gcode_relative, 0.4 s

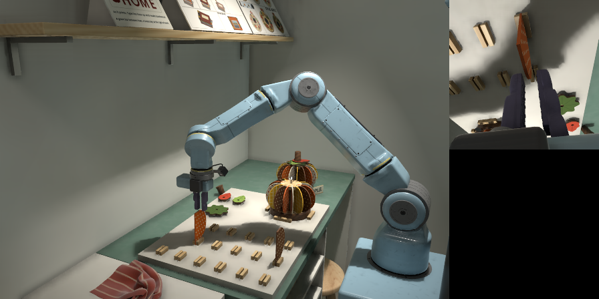R 589 181 127, 0 -1 -100, 100 0 0, 13. Base. Camera 47 1084 581, 45 -86 -26, -89 -46 0

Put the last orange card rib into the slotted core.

G91 G1 X2.6 Y-0.1 Z-17.0 A-0.2 B-0.4 C-0.2 S0.0
